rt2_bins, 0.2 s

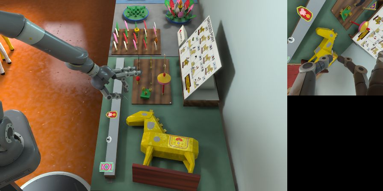R 594 77 272, 54 -33 -77, 84 19 50, 12, tips 0 -19 176, 30 125 157, 0 17 178, -30 125 157. Base. Camera 279 -698 1266, 31 55 -78, 87 -50 -1

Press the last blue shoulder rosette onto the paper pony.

0 134 115 128 133 139 138 232 128 128 128 128 128 128 128 128 128 128 128 128 128 128 128
